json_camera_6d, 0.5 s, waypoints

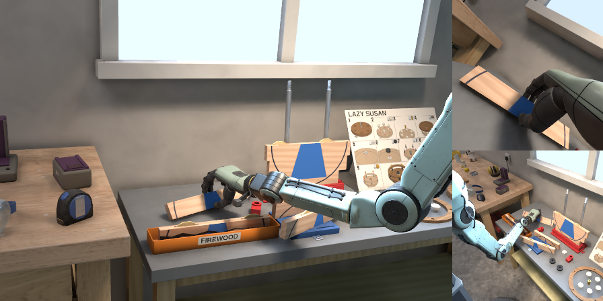R -39 145 1496, -43 60 67, -48 -78 40, 38, tips 19 31 147, 31 88 150, 8 88 150, -14 52 68. Base. Camera 638, 6 -95 -31
{"arm": {"position": [-0.039, 0.145, 1.496], "rotation": [-0.767, 0.149, -0.625, -0.477, -0.783, 0.399], "gripper": 0.038, "thumb": [0.019, 0.031, 0.147], "index": [0.031, 0.088, 0.150], "middle": [0.008, 0.088, 0.150], "ring": [-0.014, 0.052, 0.068]}, "base": [0.000, 0.000, 0.000]}

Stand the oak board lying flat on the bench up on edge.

{"arm": {"position": [-0.028, 0.149, 1.484], "rotation": [-0.767, 0.150, -0.624, -0.481, -0.778, 0.405], "gripper": 0.043, "thumb": [0.019, 0.027, 0.147], "index": [0.031, 0.089, 0.149], "middle": [0.008, 0.089, 0.149], "ring": [-0.014, 0.051, 0.068]}, "base": [0.000, 0.000, 0.001]}
